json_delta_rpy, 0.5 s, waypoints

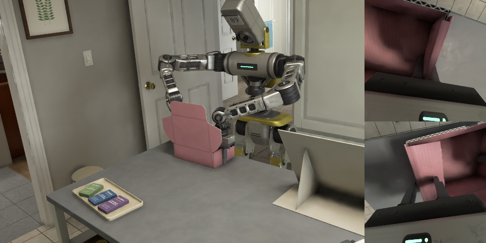R 469 -116 927, -1 21 -98, -2 98 21, 43. L 465 97 876, 0 0 -100, -2 100 0, 9. Base. Camera 1630 1032 1561, -67 -67 -31, -68 72 -9

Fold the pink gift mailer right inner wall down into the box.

{"right": {"position": {"x": 0.0, "y": -2.6, "z": -36.8}, "rotation": {"roll": -11.9, "pitch": -0.3, "yaw": 0.1}}, "left": {"position": {"x": 0.1, "y": -0.2, "z": 0.5}, "rotation": {"roll": -0.3, "pitch": 0.1, "yaw": 0.1}, "grip": 0.00}, "base": {"forward": 0.1, "left": -0.1, "turn_left": 0.0}}
